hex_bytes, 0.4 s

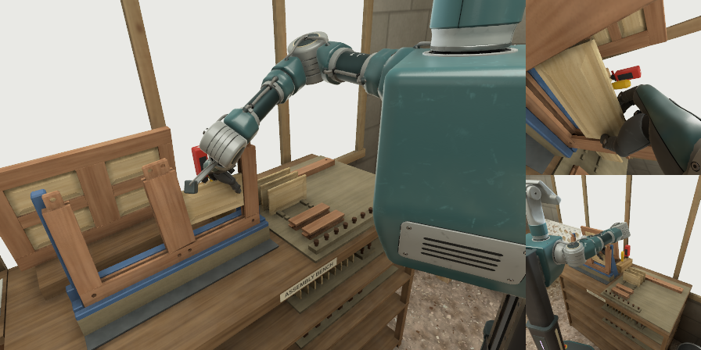R -112 361 708, 32 86 41, -69 -9 72, 33, tips 15 22 124, 24 69 125, 6 69 126, -10 40 66, -21 39 59. Base. Camera 567, -3 43 90, 100 8 0

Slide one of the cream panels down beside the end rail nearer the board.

80083680B800800800CAB7FC824802800800800800800800800800800800800800800800800
